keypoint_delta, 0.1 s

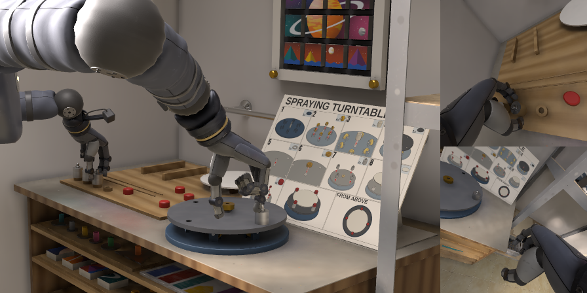R 34 309 1114, 0 100 0, 87 0 49, 36, tips 15 12 124, 15 81 125, 6 44 74, -10 40 66, -21 39 59. L -317 417 1817, 0 100 0, -34 0 -94, 39, tips 15 -20 124, 24 -74 125, 6 -74 125, -10 -40 66, -21 -39 60. Base. Camera 461, 0 18 98, 100 -1 0

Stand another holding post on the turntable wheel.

R500500500496500497504500502t499500500i500500500m500500500r500500500l500500500 L501505500499500496502500504t500501500i500500500m500500500r500500500l500500500 B500500500
